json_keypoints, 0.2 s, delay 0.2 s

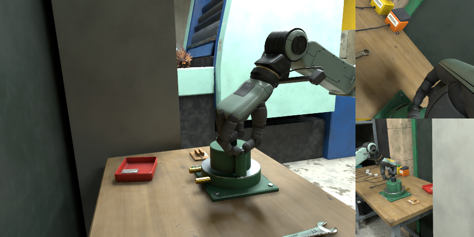R 690 153 912, 3 -11 -99, 96 27 -1, 2, tips 23 41 128, 24 71 131, 8 54 77, -14 51 69. Camera 896 643 1110, -14 -97 -21, -99 15 -5
{"arm": {"points": [686.8, 166.6, 1031.4, 679.0, 150.3, 912.2, 700.6, 156.5, 912.1], "thumb": [23.4, 40.8, 128.4], "index": [24.4, 71.0, 130.6], "middle": [8.4, 53.7, 77.3], "ring": [-13.5, 50.8, 68.8]}}

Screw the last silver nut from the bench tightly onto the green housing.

{"arm": {"points": [681.1, 164.0, 1031.5, 681.0, 144.5, 912.2, 700.8, 166.4, 912.2], "thumb": [23.4, 35.8, 128.4], "index": [24.4, 75.0, 130.6], "middle": [8.4, 53.7, 79.3], "ring": [-13.5, 49.8, 69.8]}}
